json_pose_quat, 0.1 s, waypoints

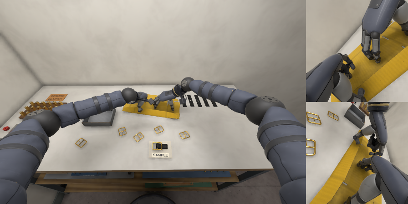R 617 -67 14, 3 2 -100, 18 98 3, 96, tips 15 -10 124, 20 101 125, 4 103 125, -12 101 122, -28 101 104. L 628 61 19, 7 -2 -100, -95 31 -7, 36, tips 17 -11 110, 15 -80 110, 7 -43 75, -10 -40 66, -22 -39 60. Base. Head 0 46. Camera 121 1 575, 70 0 -72, 0 -100 0
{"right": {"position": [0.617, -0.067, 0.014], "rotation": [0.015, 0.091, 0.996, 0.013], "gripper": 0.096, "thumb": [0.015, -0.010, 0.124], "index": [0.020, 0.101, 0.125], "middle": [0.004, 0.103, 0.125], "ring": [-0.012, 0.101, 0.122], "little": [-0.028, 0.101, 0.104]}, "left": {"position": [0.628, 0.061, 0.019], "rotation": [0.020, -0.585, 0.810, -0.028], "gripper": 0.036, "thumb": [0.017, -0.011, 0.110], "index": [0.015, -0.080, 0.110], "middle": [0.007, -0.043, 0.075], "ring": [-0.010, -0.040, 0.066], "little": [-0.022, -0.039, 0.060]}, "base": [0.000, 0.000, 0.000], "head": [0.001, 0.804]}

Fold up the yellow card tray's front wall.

{"right": {"position": [0.614, -0.074, -0.017], "rotation": [-0.002, 0.088, 0.996, -0.012], "gripper": 0.082, "thumb": [0.016, 0.007, 0.127], "index": [0.021, 0.101, 0.125], "middle": [0.005, 0.084, 0.128], "ring": [-0.013, 0.102, 0.122], "little": [-0.028, 0.100, 0.104]}, "left": {"position": [0.630, 0.063, 0.015], "rotation": [0.020, -0.585, 0.810, -0.027], "gripper": 0.021, "thumb": [0.014, -0.015, 0.109], "ring": [-0.010, -0.040, 0.067], "little": [-0.021, -0.039, 0.060]}, "head": [0.001, 0.798]}
